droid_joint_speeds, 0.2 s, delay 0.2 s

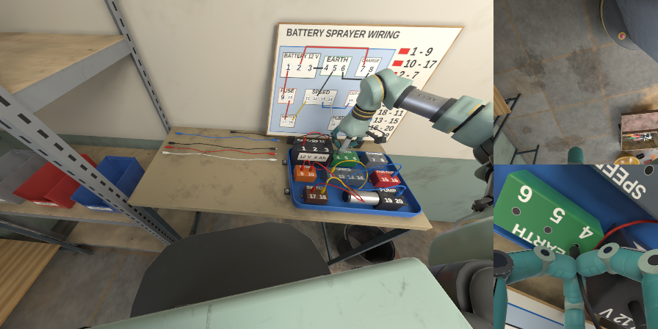R joints 91 66 -93 92 -123 106 92, 483 -444 81, 1 0 -100, 18 98 0, 2, tips 0 -8 131, 8 4 132, -9 4 132. L joints 167 79 -117 129 -121 165 -107, 219 384 325, 0 0 -100, 0 -100 0, 142, tips 0 82 147, 71 -41 147, -71 -41 147. Torso joints 350. Base. Head -10 50. Camera 99 -11 530, 63 -11 -77, -17 -99 0

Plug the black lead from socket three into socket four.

[0.02, -0.01, 0.00, 0.02, -0.01, 0.02, 0.02, 1.00, 0.000, 0.000, 0.000, 0.000, 0.000, 0.000, 0.000, 0.000, 0.000, 0.01, 0.01, -0.01, 0.00, -0.01, 0.01, -0.01, 0.00, 0.000, 0.000, 0.000, 0.000, 0.000, 0.000, 0.000, 0.000, 0.000, 0.000, 0.000, 0.000, 0.00, 0.00, 0.00]
